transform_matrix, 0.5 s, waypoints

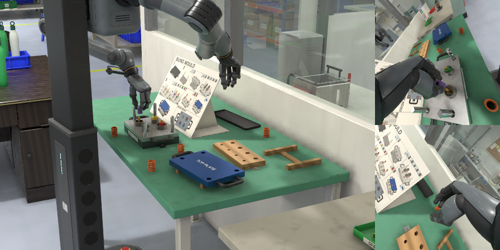R 462 -221 252, 0 0 -100, 92 40 1, 24, tips 17 26 124, 25 67 124, 6 67 124, -13 40 66. L 220 68 129, -1 0 -100, -26 97 0, 13, tips 18 -32 124, 25 -61 124, 6 -62 125, -14 -43 56. Base. Camera -883 -1887 828, 54 78 -33, 82 -57 -1
right matrix: -0.396 0.918 0.005 0.462 0.918 0.396 0.004 -0.221 0.002 0.006 -1.000 0.252; gripper: 0.024; thumb: 0.017 0.026 0.124; index: 0.025 0.067 0.124; middle: 0.006 0.067 0.124; ring: -0.013 0.040 0.066
left matrix: -0.967 -0.256 -0.008 0.220 -0.256 0.967 -0.003 0.068 0.009 -0.001 -1.000 0.129; gripper: 0.013; thumb: 0.018 -0.032 0.124; index: 0.025 -0.061 0.124; middle: 0.006 -0.062 0.125; ring: -0.014 -0.043 0.056
base: 0.000 0.000 0.000

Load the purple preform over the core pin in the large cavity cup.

right matrix: -0.402 0.916 0.006 0.463 0.916 0.402 0.007 -0.221 0.004 0.008 -1.000 0.252; thumb: 0.017 0.026 0.123; index: 0.026 0.068 0.124; ring: -0.013 0.040 0.067
left matrix: -0.965 -0.263 -0.008 0.216 -0.263 0.965 -0.001 0.073 0.008 0.001 -1.000 0.118; gripper: 0.000; thumb: 0.019 -0.042 0.121; index: 0.025 -0.056 0.123; middle: 0.006 -0.056 0.122; ring: -0.013 -0.043 0.057
